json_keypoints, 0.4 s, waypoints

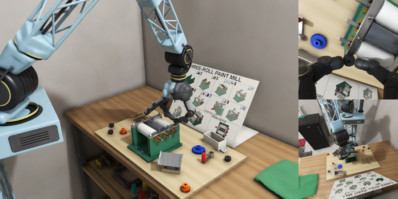R 640 -36 143, -3 5 -100, -56 83 5, 19, tips 0 -20 164, 30 126 155, 0 22 164, -30 126 156. Base. Camera 84 -971 720, 39 83 -41, 89 -44 -6
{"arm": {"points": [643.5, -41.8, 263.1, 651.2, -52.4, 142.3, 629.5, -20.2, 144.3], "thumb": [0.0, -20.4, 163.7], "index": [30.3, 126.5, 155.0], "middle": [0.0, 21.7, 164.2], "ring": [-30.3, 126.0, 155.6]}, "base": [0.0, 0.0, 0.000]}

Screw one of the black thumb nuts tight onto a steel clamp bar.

{"arm": {"points": [636.9, -41.5, 260.8, 634.5, -52.5, 140.0, 643.5, -18.1, 142.0], "thumb": [0.0, -20.0, 162.7], "index": [30.3, 126.6, 154.9], "middle": [0.0, 19.2, 163.8], "ring": [-30.3, 125.5, 156.1]}}
